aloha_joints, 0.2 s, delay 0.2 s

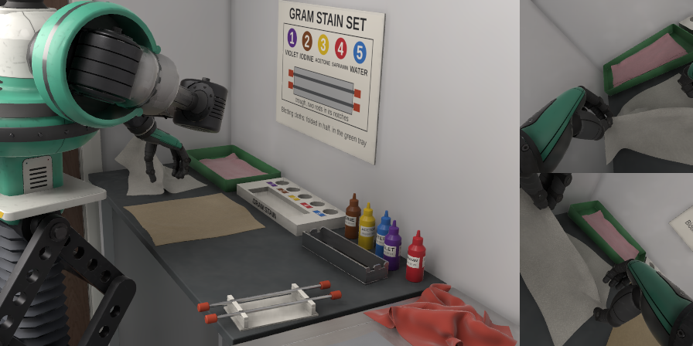R joints 70 -9 -96 74 -149 86 -83, 444 172 895, 0 -1 -100, 99 -14 1, 49, tips 15 15 124, 21 79 125, 3 79 125, -13 80 121, -28 81 110. L joints 8 44 -1 111 41 -69 12, 498 331 956, 7 -2 -100, -99 8 -7, 0, tips 17 -48 121, 22 -58 126, 5 -54 124, -12 -51 122, -28 -53 109. Torso joints 334. Base. Camera -574 -1107 1422, 70 65 -31, 69 -73 1
[0.140, 0.775, -0.016, 1.937, 0.710, -1.207, 0.203, 0.00, 0.017, -0.048, 0.121, 0.022, -0.058, 0.126, 0.005, -0.054, 0.124, -0.012, -0.051, 0.122, -0.028, -0.053, 0.109, 1.218, -0.157, -1.669, 1.287, -2.592, 1.505, -1.442, 0.51, 0.015, 0.015, 0.124, 0.021, 0.079, 0.125, 0.003, 0.079, 0.125, -0.013, 0.080, 0.121, -0.028, 0.081, 0.110, 0.334, 0.000, 0.000, 0.000]

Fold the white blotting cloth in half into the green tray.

[0.131, 0.770, -0.018, 1.932, 0.702, -1.192, 0.201, 0.00, 0.019, -0.072, 0.107, 0.020, -0.039, 0.117, 0.005, -0.046, 0.120, -0.012, -0.051, 0.122, -0.028, -0.053, 0.109, 1.191, -0.169, -1.700, 1.243, -2.611, 1.463, -1.429, 0.52, 0.015, 0.014, 0.124, 0.021, 0.080, 0.125, 0.004, 0.079, 0.125, -0.012, 0.080, 0.122, -0.028, 0.081, 0.110, 0.334, 0.000, 0.000, 0.000]
